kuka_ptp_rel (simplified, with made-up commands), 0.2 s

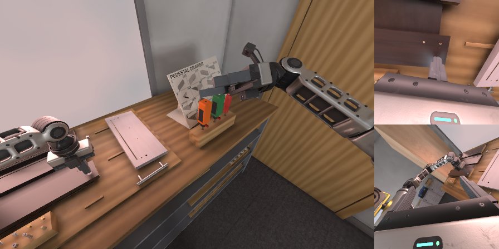R joints 55 50 -44 97 146 -67 -27, 429 -93 379, -15 98 -8, 77 7 -64, 110. L joints 57 59 -72 92 73 -80 59, 447 334 63, 0 0 -100, 45 -89 0, 0. Torso joints 480. Base. Camera 124 -8 540, 75 -8 -66, -10 -99 0

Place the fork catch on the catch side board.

R: PTP_REL {A1 0.05, A2 -0.08, A3 -0.05, A4 -0.08, A5 -0.04, A6 0.00, A7 0.02}
R: GRIP(110.0)
L: PTP_REL {A1 0.26, A2 3.64, A3 1.57, A4 4.81, A5 -0.91, A6 1.28, A7 1.71}
